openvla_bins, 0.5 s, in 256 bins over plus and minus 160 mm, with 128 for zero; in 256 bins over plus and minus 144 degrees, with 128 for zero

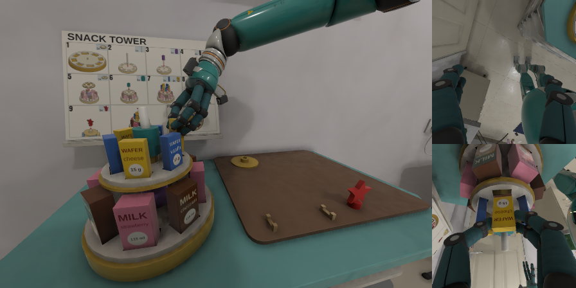R -85 -43 310, -47 87 -13, 63 23 -75, 30, tips 0 -25 145, 12 24 146, -12 22 146. L -384 -21 -123, 0 95 31, 82 -18 54, 126, tips 0 75 145, 12 -74 147, -12 -74 147. Base. Head -35 18. Camera 264, 0 -95 -31

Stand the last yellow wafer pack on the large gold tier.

130 132 135 122 132 130 31 128 128 128 128 128 128 128 128 128 128 128 128 128 128 128 255 128 128 128 128 128 128 128 128 128 128 128 128 128 128
